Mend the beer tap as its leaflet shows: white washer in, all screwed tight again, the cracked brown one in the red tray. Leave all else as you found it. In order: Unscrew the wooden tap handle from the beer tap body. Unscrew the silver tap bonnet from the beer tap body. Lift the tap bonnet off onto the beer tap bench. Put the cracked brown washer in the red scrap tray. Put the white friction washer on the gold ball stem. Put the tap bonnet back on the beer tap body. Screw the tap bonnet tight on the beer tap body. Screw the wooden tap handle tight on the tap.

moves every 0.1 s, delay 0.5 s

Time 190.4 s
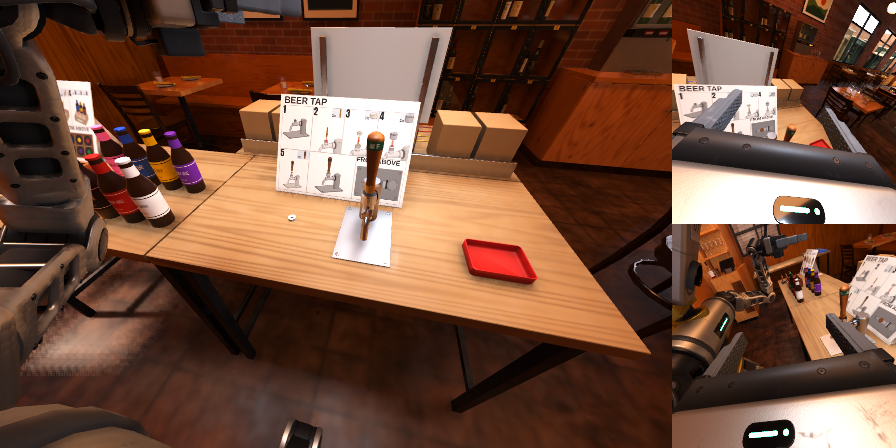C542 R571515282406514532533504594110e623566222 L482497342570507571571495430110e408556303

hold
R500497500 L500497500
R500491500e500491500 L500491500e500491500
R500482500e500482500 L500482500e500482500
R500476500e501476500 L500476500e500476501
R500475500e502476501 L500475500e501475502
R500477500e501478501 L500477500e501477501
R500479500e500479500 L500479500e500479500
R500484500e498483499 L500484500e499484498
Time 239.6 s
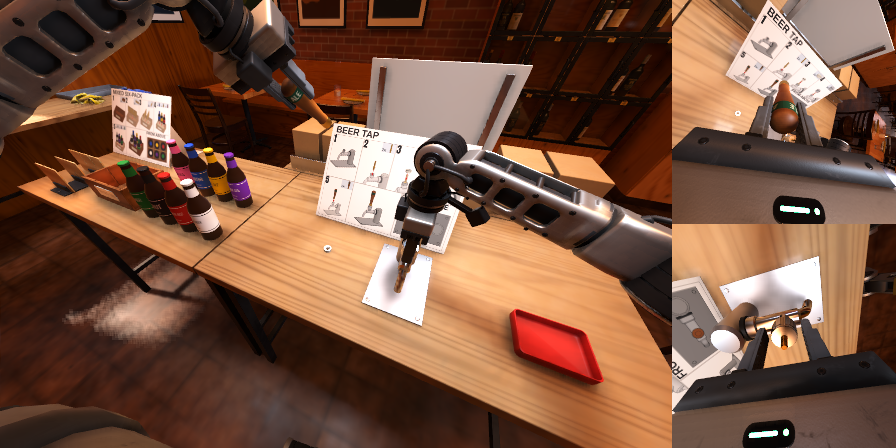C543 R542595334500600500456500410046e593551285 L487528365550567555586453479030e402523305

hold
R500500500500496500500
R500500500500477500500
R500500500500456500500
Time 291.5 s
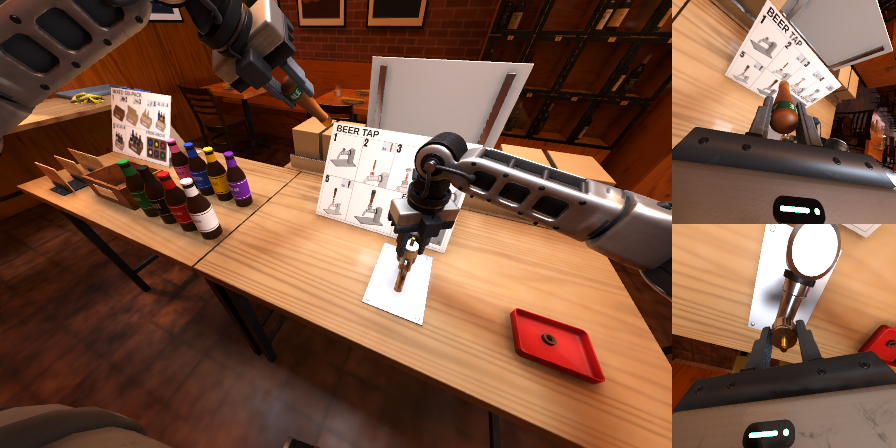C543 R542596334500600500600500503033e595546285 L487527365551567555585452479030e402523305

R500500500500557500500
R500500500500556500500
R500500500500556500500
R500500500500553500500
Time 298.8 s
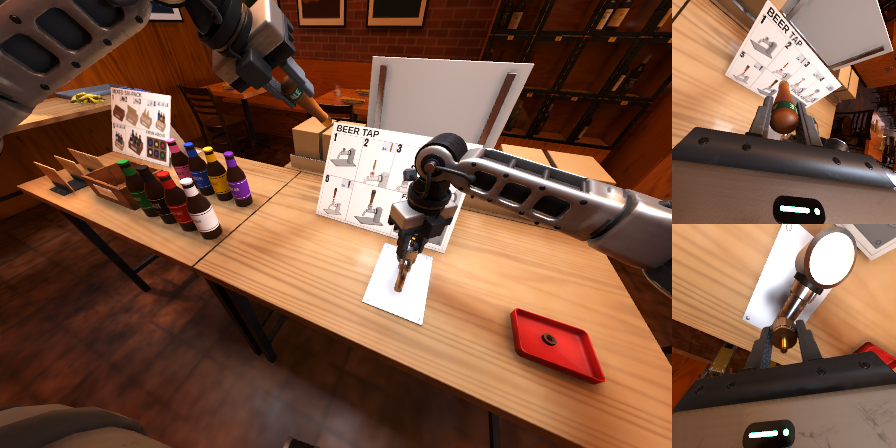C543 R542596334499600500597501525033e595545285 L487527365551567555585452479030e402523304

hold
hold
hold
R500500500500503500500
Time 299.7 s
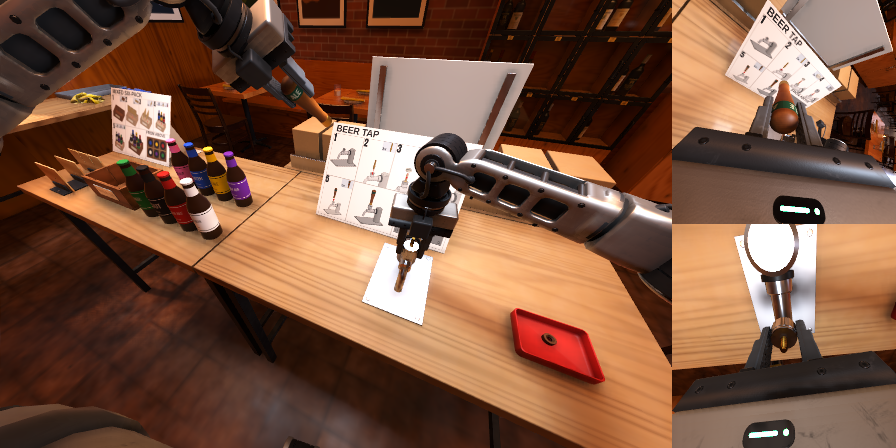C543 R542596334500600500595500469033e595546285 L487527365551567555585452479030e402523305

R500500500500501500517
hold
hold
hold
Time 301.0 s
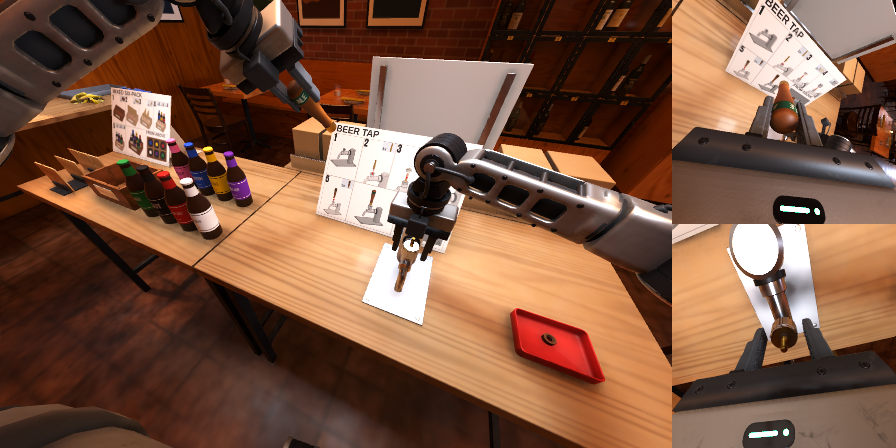C543 R542596334500600500589500454050e595547285 L491530363549571551587457477030e406522307

R535471495514500501500 L531519481492510514500
R542477494517500501500 L530519482492509514500
R544480493518500501500 L531519482491509513500
R545480492519500500500 L530519482492510513500
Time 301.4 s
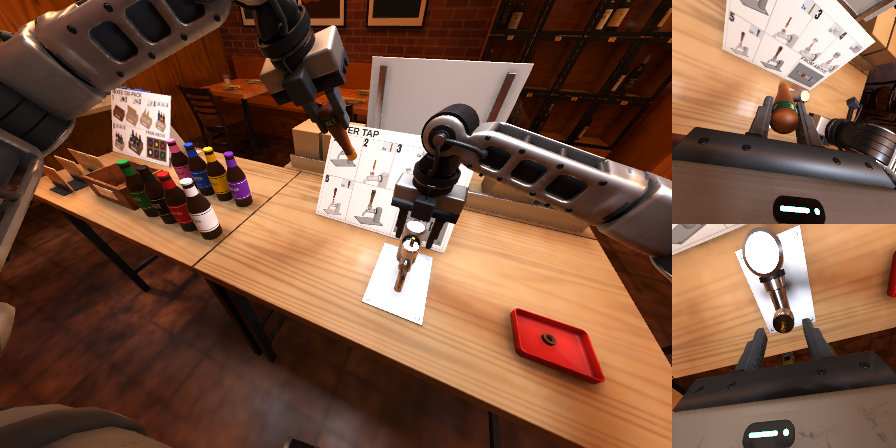C543 R542584334500600501589501454050e595541286 L504538355539585535590471469030e419519314

R545479492519500500500 L530519482492510513500
R545479492518500501500 L530518482492509513500
R545479493518500501500 L531518483494507510500
R545478493518500500500 L531518484496505507500
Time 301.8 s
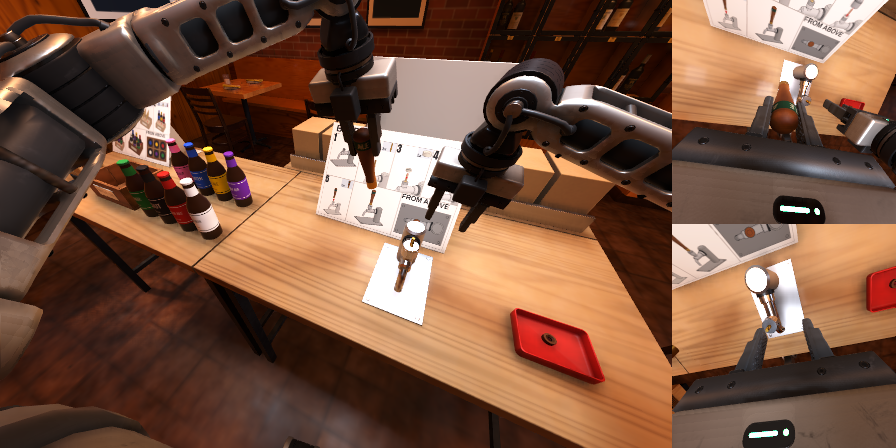C543 R556571332499598520589510455050e609536275 L517547348524595519590485459030e438516319

R543478492518500500500 L525516487
R541479492517500500500 L519512491500501501500
R533483494514500500500 L510506496
R523488496510500501500 L504502498
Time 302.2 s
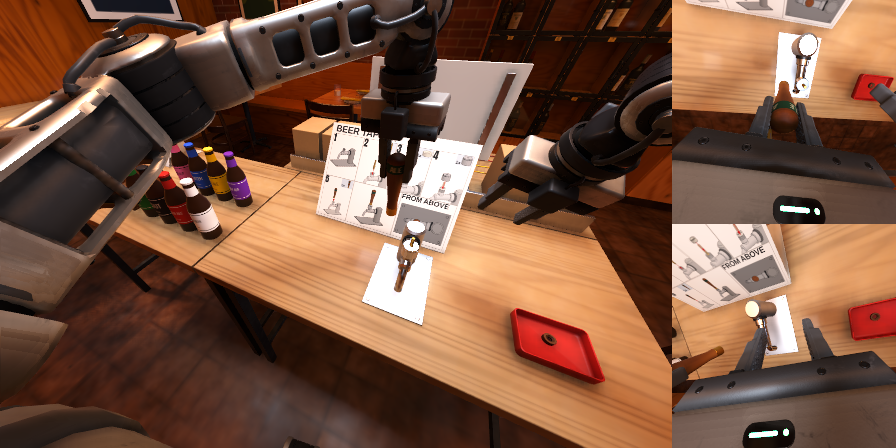C543 R575562329498589546588523459050e624537255 L530555340507600504585496447030e459516320

R511494498505500501500
hold
R500500500
hold
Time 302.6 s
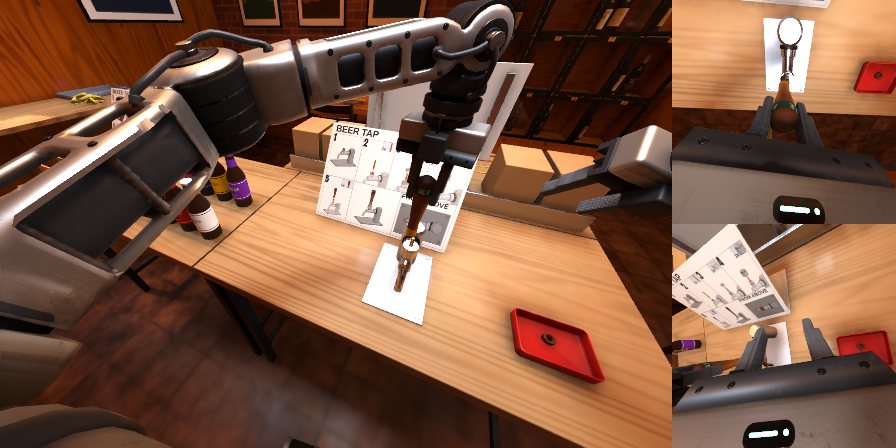C543 R593553326497573568588534467050e631537231 L541562335500600500583500444030e472519318

hold
L500503500
L500507500
L500509500
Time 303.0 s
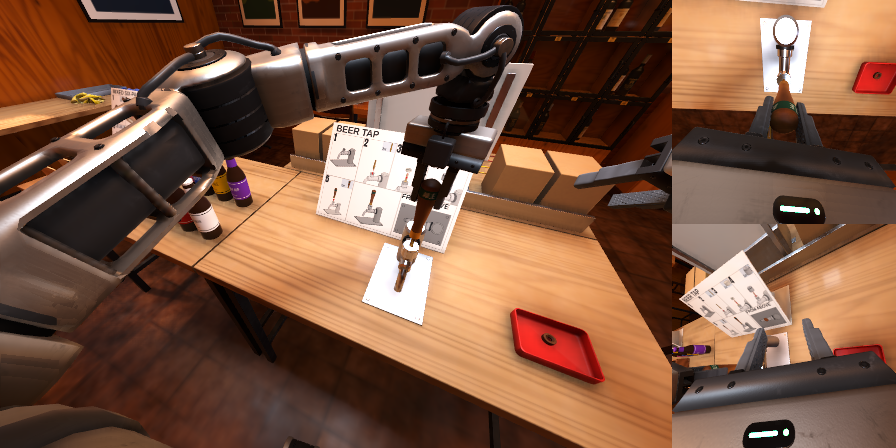C543 R600550325497567574588538470050e632536222 L542562334500600501582500443030e473519317

L500509500
L500509500
L500508500499504500500
L500505500499523500500
L500502500499544500500
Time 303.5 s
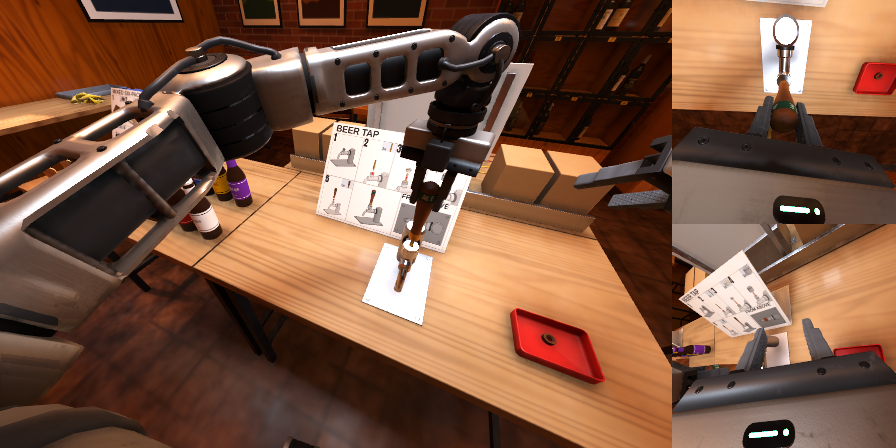C543 R600550325497567574588538470050e632536222 L542564334500600501582500443030e473520317

L500502499500554500500
L500502499500557501500
L500502499500557501500
L500502500499557501500
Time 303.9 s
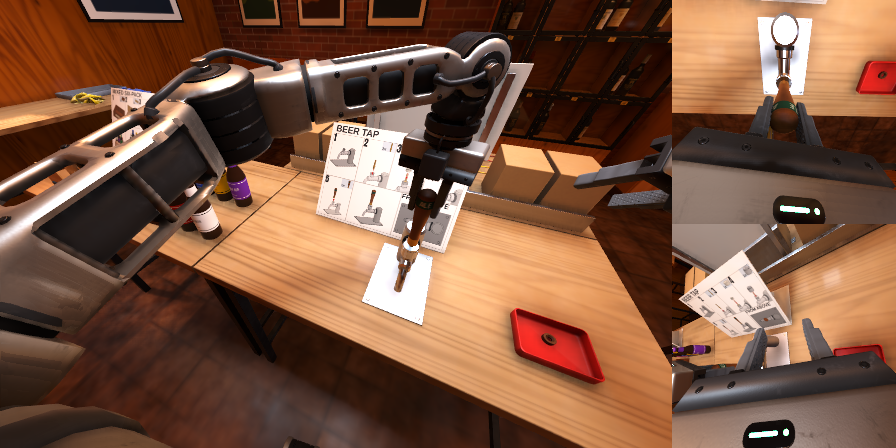C543 R600550325497567574588538470050e632536222 L542567334500600500579500439030e472522318

L499502500499557500500
L499502500500557500500
L499502500500557500500
L500502500500557501500
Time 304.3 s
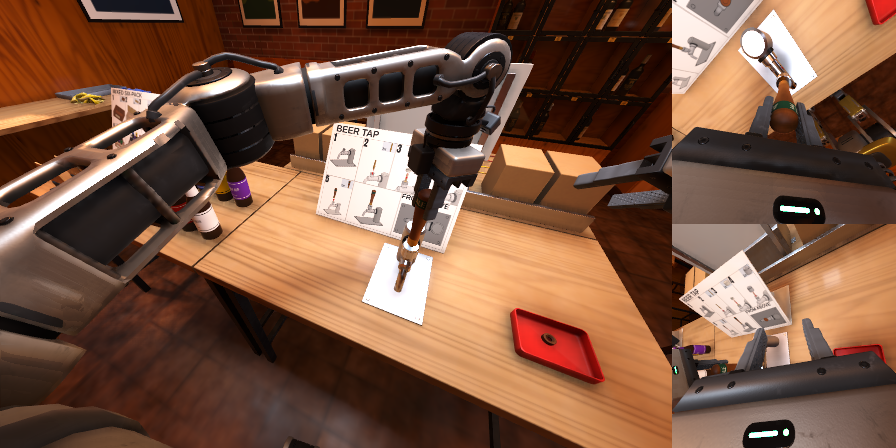C543 R600550325497567574588538470050e632536223 L542567334500600500513500401030e473522318

L500502500500557501500
L500502500500557501500
L499502500500557500500
L499502500500557500500
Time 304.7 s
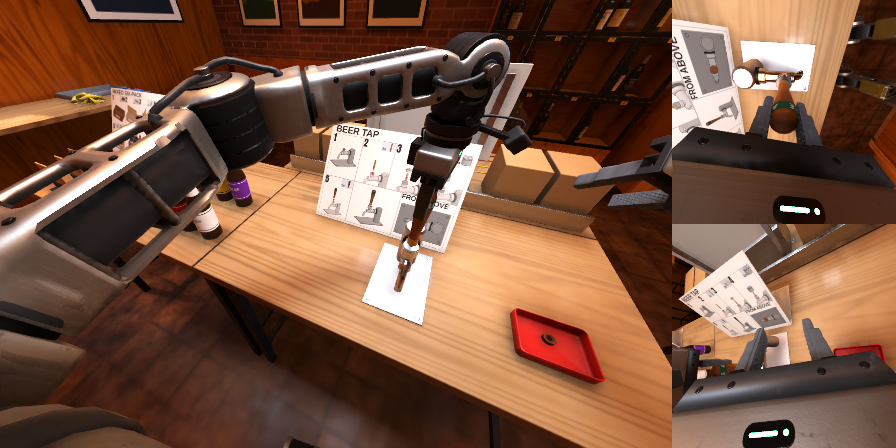C543 R600550325497567574588538470050e632536223 L542567334500600500436500423030e472523318

L500502500500557501500
L500502500500557501500
L500502500500557500500
L500502500500554500500
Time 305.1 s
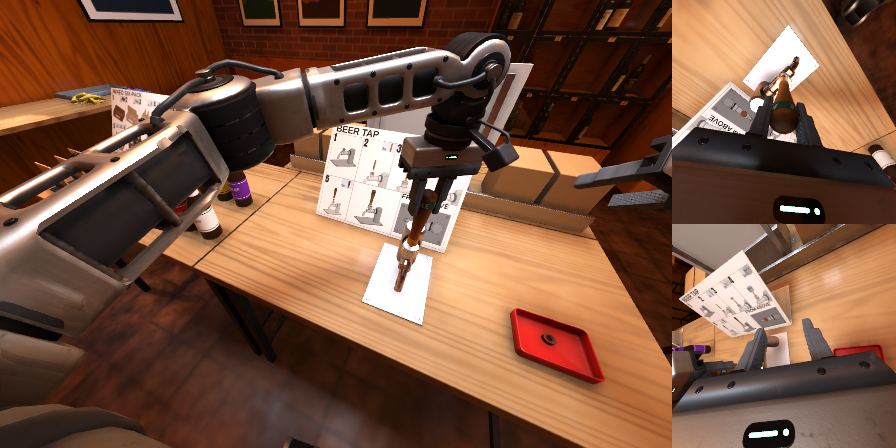C543 R600550325497567574588538470050e632536223 L542567334500600500400500495030e473524318

L500502500500535500500
hold
hold
hold
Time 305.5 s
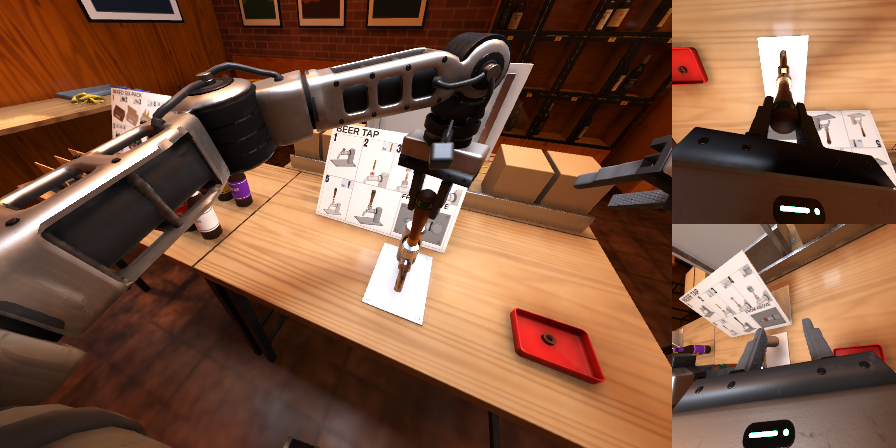C543 R600550325497567574588538470050e632536223 L542567334500600500429500570030e472525319

L500502500500501500516
hold
hold
hold
